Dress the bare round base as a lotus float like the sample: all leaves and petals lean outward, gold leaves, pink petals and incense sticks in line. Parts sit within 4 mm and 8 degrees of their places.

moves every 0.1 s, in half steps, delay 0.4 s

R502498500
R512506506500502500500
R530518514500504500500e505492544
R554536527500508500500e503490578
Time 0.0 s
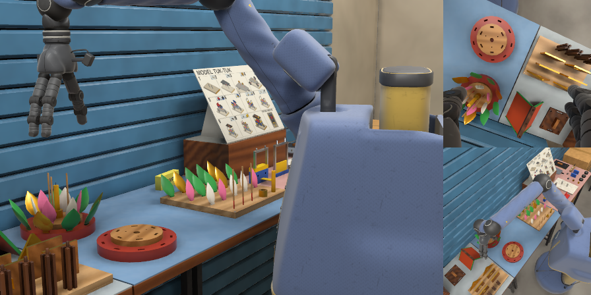C510 R410542586500600500472500404153t500408677i515590678m485590678e500463658

R576550539500514500500e491498610
R587562549500516500500e482510626
R591566551500516500500e482518624
R593568547500516498500e483524614
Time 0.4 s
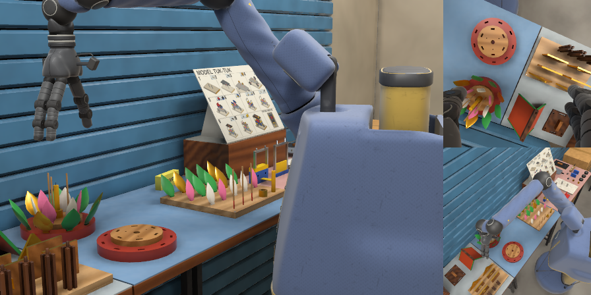C510 R415547589500600500469500405153t500408677i515590678m485590678e501461667

R591564545500516498500
R578554537500512498500
R558540527500510498500
R536526516
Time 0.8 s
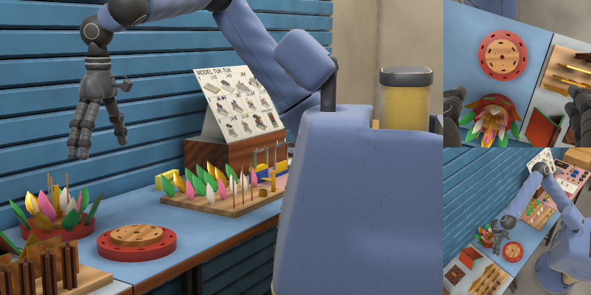C510 R432559598499600500459500409153t500408677i515590678m485590678e499463687

hold
hold
hold
hold
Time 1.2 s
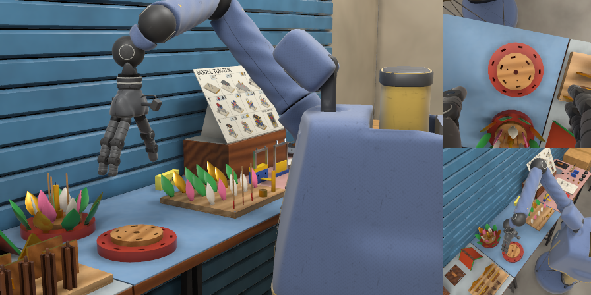C510 R447570606499600500451499413153t500408677i515590678m485590678e496468706

hold
R502498498
R502496496
hold
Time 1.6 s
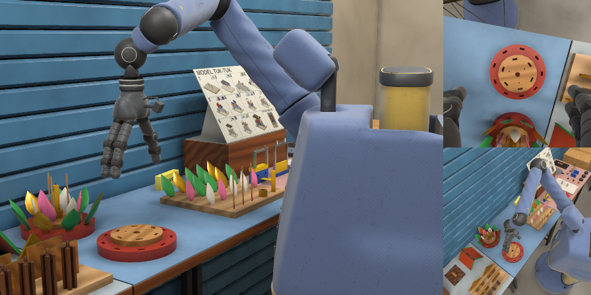C510 R447571606500600500451500413153t500408677i515590678m485590678e496468706

R502498496
hold
hold
hold
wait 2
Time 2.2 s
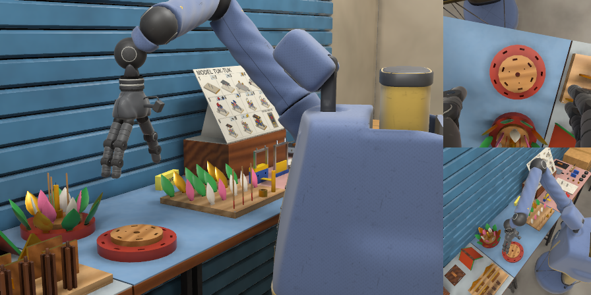C510 R447570606500600500451500413153t500408677i515590678m485590678e496468706

Re498496502
hold
Re492494504
R502500498e488494504
Re488492504
Re486494504
Re486492504
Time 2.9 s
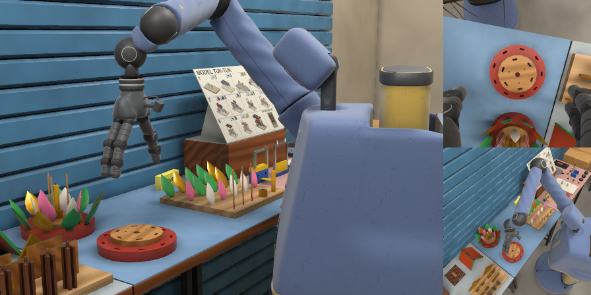C510 R447570606500600500451500413153t500408677i515590678m485590678e496467706

Re486488504
Re486488504
Re484488504
Re482486504
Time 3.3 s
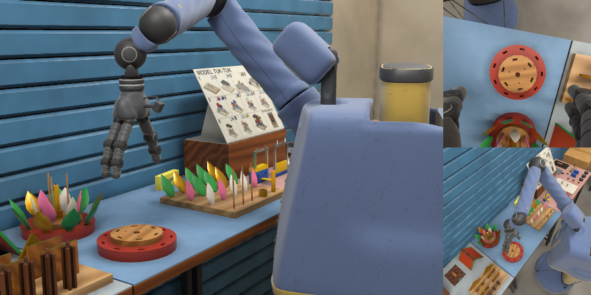C510 R447571606500600500451500413153t500408677i515590678m485590678e494465706

Re480484504
Re480484504
R502500498e480484502
Re480484502
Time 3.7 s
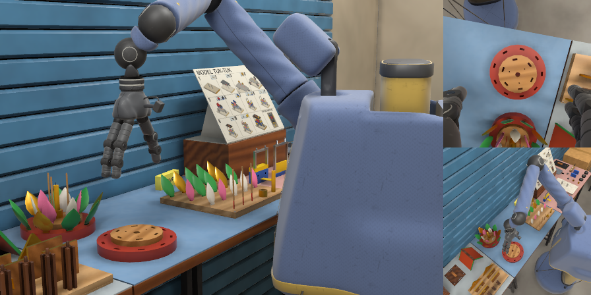C510 R447570606500600500451500413153t500408677i515590678m485590678e490461707

Re478482502
Re478482502
Re478482502
Re478482502
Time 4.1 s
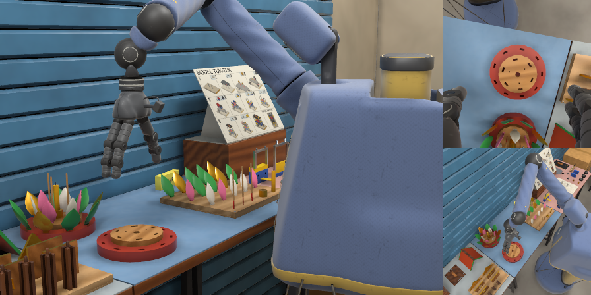C510 R447571606500600500451500413153t500408677i515590678m485590678e487457707

Re478482500
Re478482500
Re478484500
Re478484500
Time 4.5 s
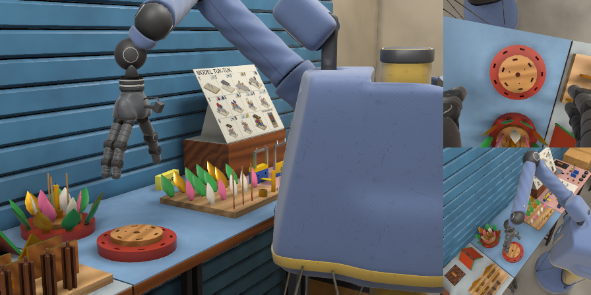C510 R447571606500600500451500413153t500408677i515590678m485590678e483454707

Re478484500
Re478482500
Re478482498
Re478482498
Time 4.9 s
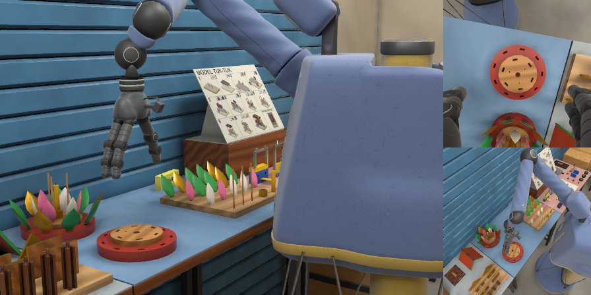C510 R447571606500600500451500413153t500408677i515590678m485590678e479450706

Re478484498
Re480484498
Re480484498
Re480484498
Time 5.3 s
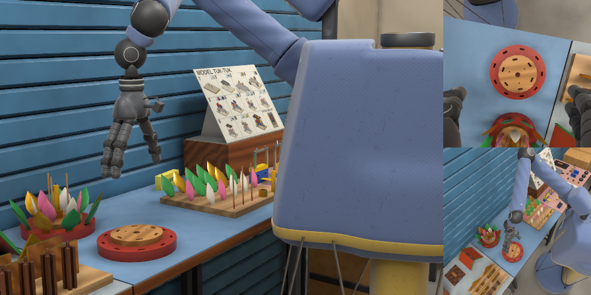C510 R447571606500600500451500413153t500408677i515590678m485590678e474445705

Re480484496
Re480486496
Re480486496
Re480486496
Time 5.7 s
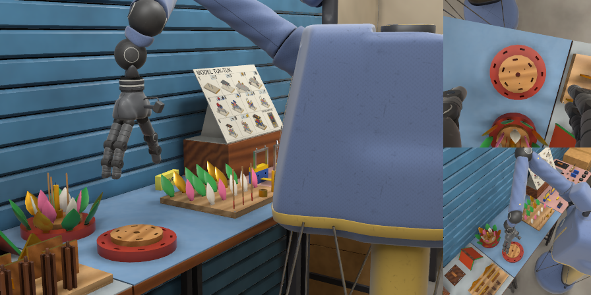C510 R447571606500600500451500413153t500408677i515590678m485590678e471442704

Re480484496
Re480484496
R502496496e482486496
Re482488496
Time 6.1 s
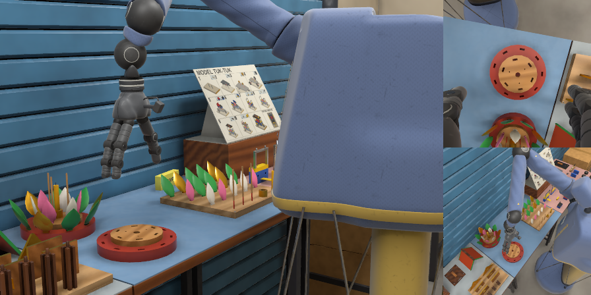C510 R447571606500600500451500413153t500408677i515590678m485590678e467438703

Re482488496
R502498498e482486496
Re482488496
Re482488496
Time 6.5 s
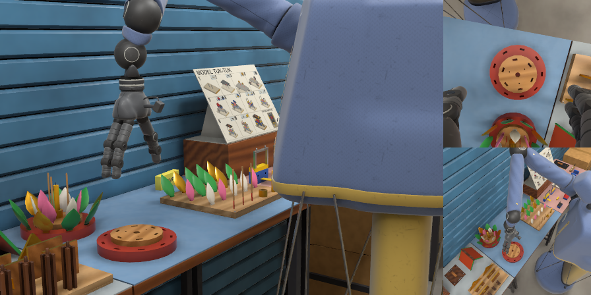C510 R447571606500600500451500413153t500408677i515590678m485590678e462433701

Re484486496
Re484488496
Re484488496
Re486490496
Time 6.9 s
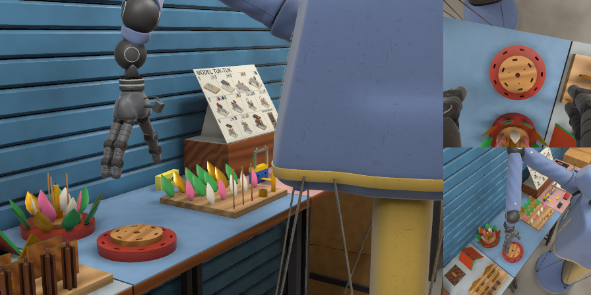C510 R447571606500600500451500413153t500408677i515590678m485590678e459431700

Re488492498
Re490494498
R502496498e490492498
R502496498e492494500
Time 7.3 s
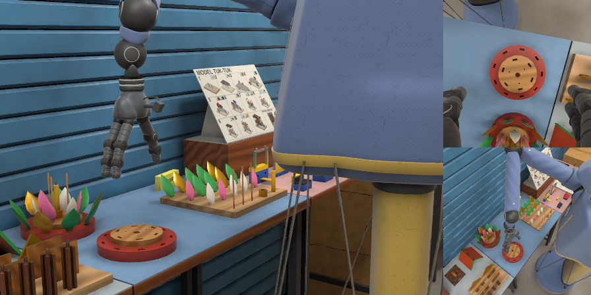C510 R447571606500600500451500413153t500408677i515590678m485590678e456428698

Re492496500
Re494498500
Re494496500
Re494498502
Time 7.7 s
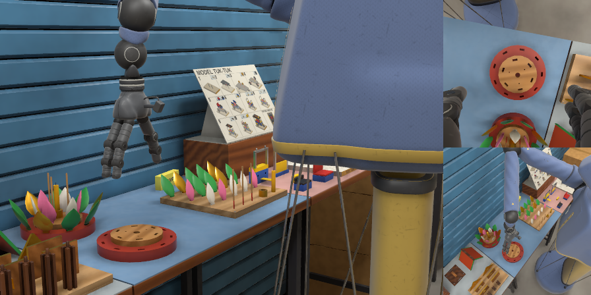C510 R447571606500600500451500413153t500408677i515590678m485590678e453426697

hold
Re496500502
R502496498
hold
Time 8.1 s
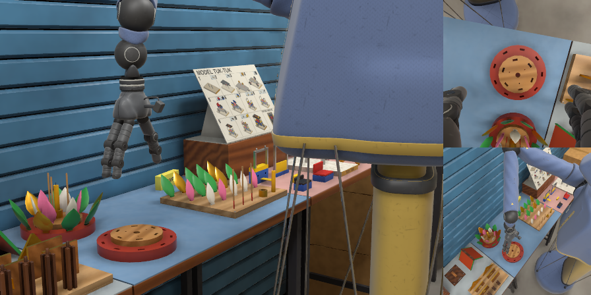C510 R447571606500600500451500413153t500408677i515590678m485590678e452424696

hold
hold
hold
R500498498
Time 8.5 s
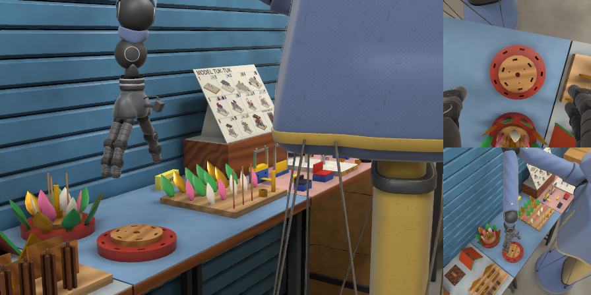C510 R447571606500600500451500413153t500408677i515590678m485590678e451424696

R498498500 B499501500
R498498502 B498501501
R496498504 B497501501
R494498506500502500500 B495502502
R492498508 B494503502
R492498510 B494503502
R490498512 B493503502
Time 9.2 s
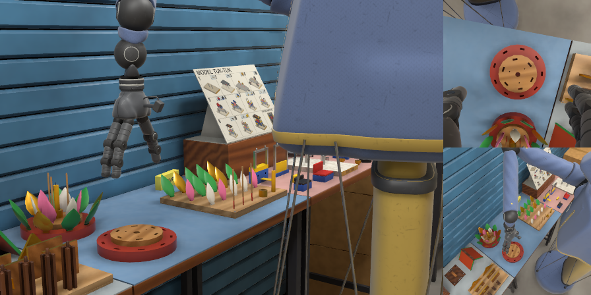C510 R447571606500600500451500413153t500408677i515590678m485590678e452424696

R486498516 B492504503
R486498516500502500500 B491505503
R484498518e504496518 B490505503
R484498520e504496518 B489505504
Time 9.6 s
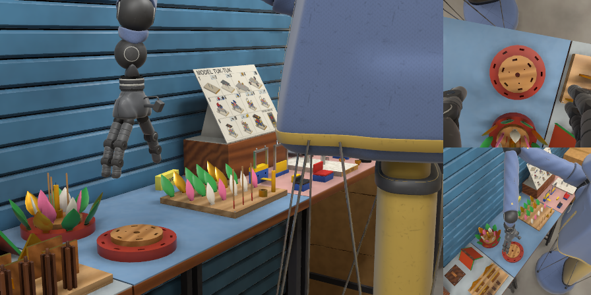C510 R447570606500600500451500413153t500408677i515590678m485590678e454424696

R482496520500502502500 B488505504
R482498522 B487506504
R480498526500502500500 B487506505
R478498526 B487506505
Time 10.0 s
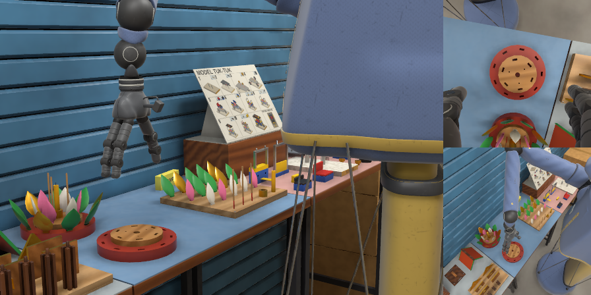C510 R447571606500600500451500413153t500408677i515590678m485590678e457424696

R476498526502502500500 B486507505
R476498526 B485507505
R478496526500502500500 B485507505
R478498528500502500500e506498526 B485507505
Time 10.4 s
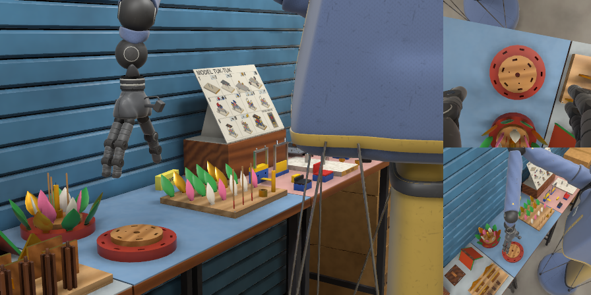C510 R447570606500600499451499413153t500408677i515590678m485590678e461424696

R476498530 B484508505
R474498530500502502500 B484508505
R474498530500504502500 B484507505
R474498530 B484507505
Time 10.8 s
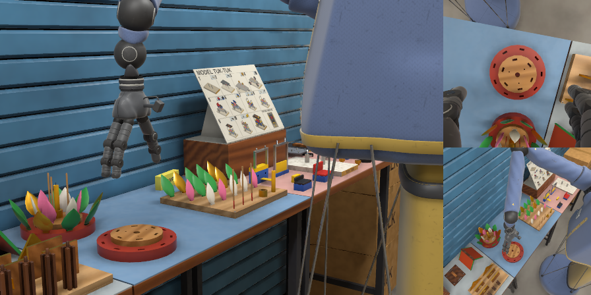C510 R447570606500600500451500413153t500408677i515590678m485590678e466424695

R474498532502502500500 B484507506
R474498530502502500500 B485507506
R476498528500502500500e506500520 B485508505
R476498528500502500500 B485508505
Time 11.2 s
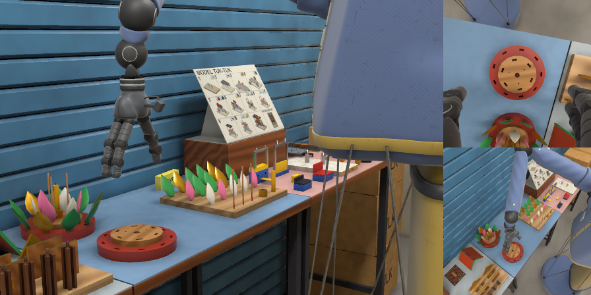C510 R447571606500600499451499413153t500408677i515590678m485590678e474424693

R476496528 B485507505
R478496526500502500500 B485506505
R478498526 B486507505
R480498526500502502500 B487507504
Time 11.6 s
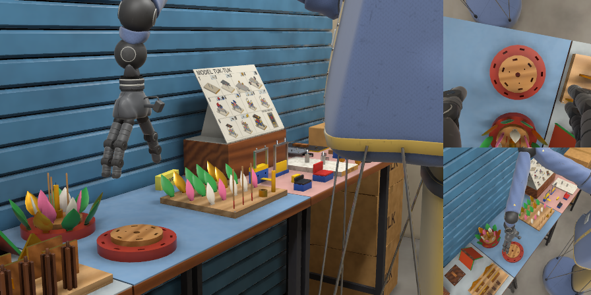C510 R447571606500600500451500413153t500408677i515590678m485590678e479424691

R478498524 B487506504
R480498522502502500500 B488505504
R484498520502502500500e502500506 B488505504
R484498518e502502508 B489505504
